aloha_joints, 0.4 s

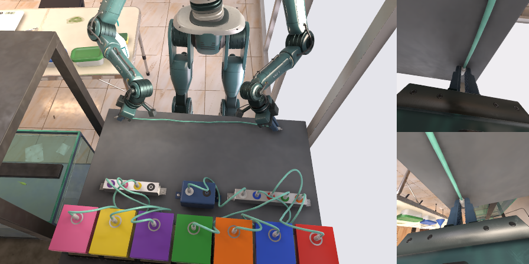R joints 23 35 -49 93 14 -106 -50, 394 -327 17, -1 -56 -83, 100 -2 0, 10. L joints 17 25 -43 94 -2 -106 -64, 404 277 17, 11 56 -82, -98 18 -1, 10. Torso joints 481. Base. Camera 990 28 881, -53 -4 -85, -7 100 -1
[0.292, 0.436, -0.750, 1.645, -0.028, -1.853, -1.119, 0.09, 0.393, 0.610, -0.858, 1.621, 0.240, -1.851, -0.881, 0.09, 0.481, 0.000, 0.000, 0.000]

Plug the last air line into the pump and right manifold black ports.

[0.363, 0.393, -0.557, 1.707, 0.095, -1.891, -1.121, 0.00, 0.456, 0.621, -0.685, 1.689, 0.384, -1.860, -0.861, 0.00, 0.480, 0.000, 0.000, 0.000]
